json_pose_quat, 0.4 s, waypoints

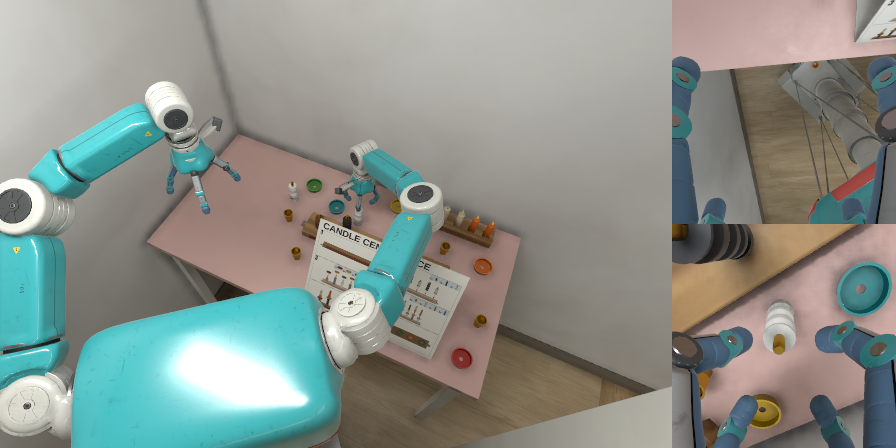R 538 -438 129, 0 1 -100, 90 -43 -1, 58, tips 0 -36 123, 36 0 123, 0 35 123, -35 0 123. L 419 -23 485, 0 0 -100, 0 -100 0, 126, tips 0 73 123, 73 0 123, 0 -73 123, -73 0 123. Base. Camera -189 -175 1177, 53 -13 -84, -24 -97 0
{"right": {"position": [0.538, -0.438, 0.129], "rotation": [0.005, -0.845, -0.535, -0.002], "gripper": 0.058, "thumb": [0.000, -0.036, 0.123], "index": [0.036, 0.000, 0.123], "middle": [0.000, 0.035, 0.123], "ring": [-0.035, 0.000, 0.123]}, "left": {"position": [0.419, -0.023, 0.485], "rotation": [0.000, 1.000, 0.000, 0.000], "gripper": 0.126, "thumb": [0.000, 0.073, 0.123], "index": [0.073, 0.000, 0.123], "middle": [0.000, -0.073, 0.123], "ring": [-0.073, 0.000, 0.123]}, "base": [0.000, 0.000, 0.000]}

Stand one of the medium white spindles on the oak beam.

{"right": {"position": [0.534, -0.436, 0.098], "gripper": 0.047, "thumb": [0.000, -0.031, 0.123], "index": [0.030, 0.000, 0.123], "middle": [0.000, 0.030, 0.123], "ring": [-0.030, 0.000, 0.123]}, "left": {"position": [0.419, -0.023, 0.484]}, "base": [0.000, 0.000, -0.001]}
